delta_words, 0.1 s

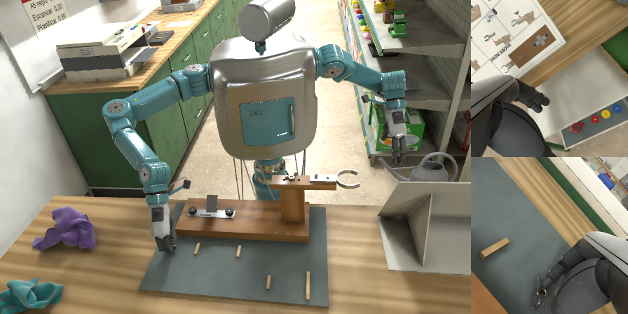R -297 786 686, 0 100 0, -1 0 -100, 3, tips 15 33 124, 16 58 125, 6 44 69. L 433 730 978, -1 99 13, -4 -13 99, 96, tips 15 12 123, 21 -106 124, 4 -106 125. Base. Camera 812, -8 58 81, 99 13 0

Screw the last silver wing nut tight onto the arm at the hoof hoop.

R right 0 close 3t501513496i502489496m500500497 L right 0
